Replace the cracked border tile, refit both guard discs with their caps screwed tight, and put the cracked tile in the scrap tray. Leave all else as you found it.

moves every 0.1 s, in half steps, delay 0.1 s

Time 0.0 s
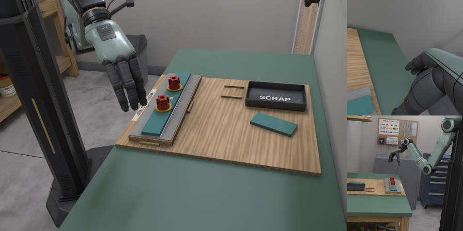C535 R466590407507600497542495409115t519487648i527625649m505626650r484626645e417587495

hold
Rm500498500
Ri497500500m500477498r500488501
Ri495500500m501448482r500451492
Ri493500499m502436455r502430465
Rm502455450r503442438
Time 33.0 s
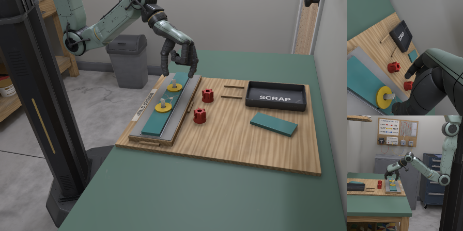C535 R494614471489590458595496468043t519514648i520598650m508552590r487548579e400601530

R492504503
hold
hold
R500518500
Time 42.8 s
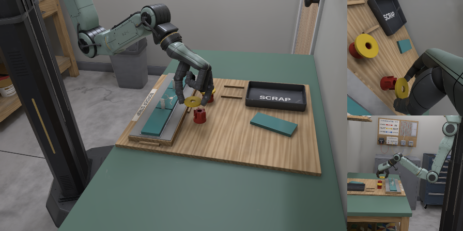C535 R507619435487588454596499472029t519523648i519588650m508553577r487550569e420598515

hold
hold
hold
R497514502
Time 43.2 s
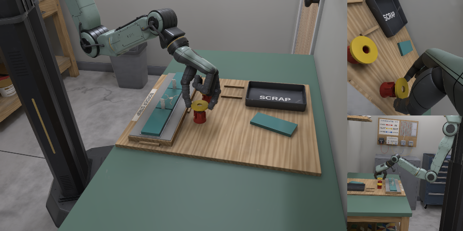C535 R510621435488588454596498472029t519523648i519588650m508554576r487552568e422598514

R497524502502500499500
R497520502
R498510501
hold
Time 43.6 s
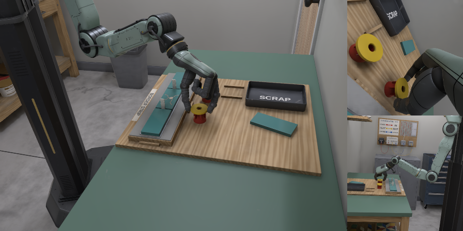C535 R510625435489588455596498472029t519523648i519588650m508554576r487552568e420598515

hold
R500500500
hold
Rt500508499i501492499
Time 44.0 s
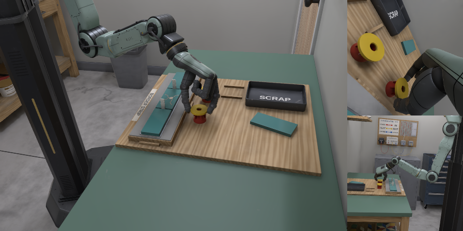C535 R510626435489588455596498472029t519523648i519588650m508554576r487552568e420598515

Rt500503500i500497500
R500500500503500501500t500499500i500501500
hold
Rt500499500i500501500
hold
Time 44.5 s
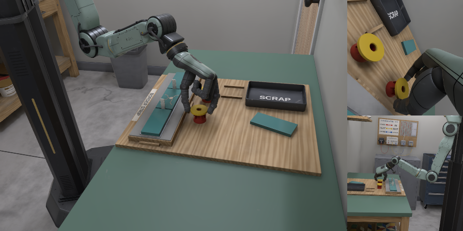C535 R509626435488589456596498472032t519521649i519590650m508554576r487552568e420598515

Rt500497500i500503500
Rt500494500i500507500m500499504r500499503
R500496500t500493500i500507500m500499508r500498507
R500476500502500499500i500505500m500498509r500497508
R497456502503500498500m500500507r500498507
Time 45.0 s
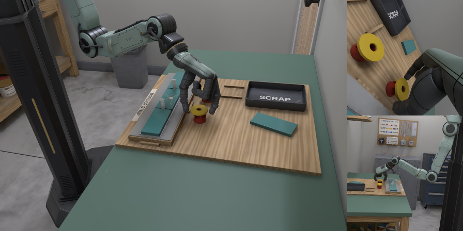C535 R509625435488589456596498472040t519516649i519596650m508552580r487550571e420598515

R481454515514500495500m500500506r500499505
R463462527527500494500m500501504
R449472539533500492500
R440484547535500491500r500500501
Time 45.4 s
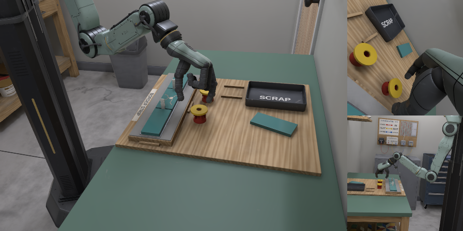C535 R506616439492593465596498472043t519513649i519598650m508552589r487548579e420598513

R435494554535500491500
R433502555533500492500
R445506547527500494500
R459508535521500495500
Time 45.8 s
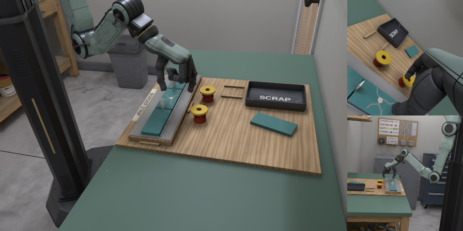C535 R492615451499599490596498472043t519513649i519598650m508553589r487548580e412600517

R476506518
R493504507506500501500
hold
hold
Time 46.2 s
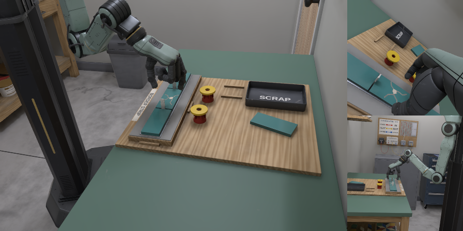C535 R486616456502600499596498471043t519513649i519598650m508553589r487548580e409600520

R500520500
R500538500501502502500
R500540500
R502534499
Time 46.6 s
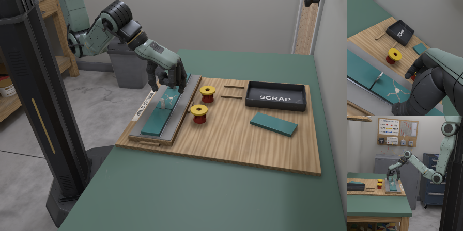C535 R487620456501600500596499471043t519513649i519598650m508553589r487548580e408600521

R500528500
R500522500
R500516500
R500510500
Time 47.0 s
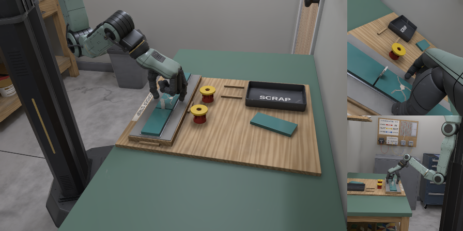C535 R487627456500600500596500471043t519513649i519598650m508553589r487548580e406601523

Rt500501500
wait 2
Rt500504500i500497500
Rt500507500i500493500
Rt500511500i500489500
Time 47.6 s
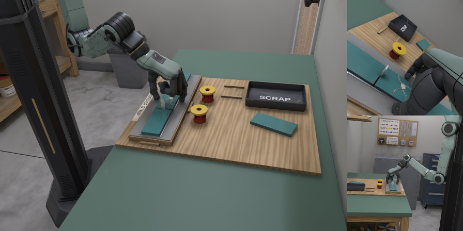C535 R487627456501600500596499471043t519513649i519599650m508553589r487548580e406601523

Rt500512500i500488500
Rt501503500i501497500
Rt501505499i502495499m500500498r500500498
Rt501509499i502491499m500500496r500500496
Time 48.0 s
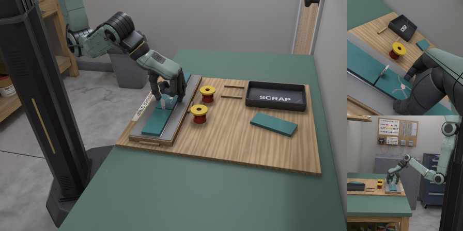C535 R487627456501600500596499470033t519520649i519592650m508553589r487548580e406601523

Ri501490499
R499506503t500511499i501488499m500500496r500500496
R499504503t500512498i501488498m500500496r500500497
R498498501m500500496r500500497
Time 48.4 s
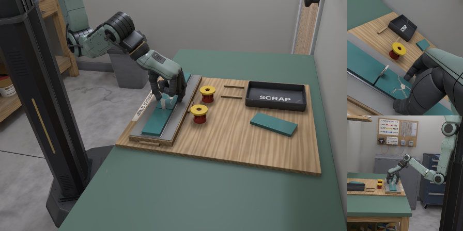C535 R487627456501600500596499470032t519521648i519591650m508553584r487548575e406601523

R498492501i501487498m500500496r500501497
R500476500
R500458500t501511499m500500496r500501497
R501450502501502502500t501509499i502488498r500501497
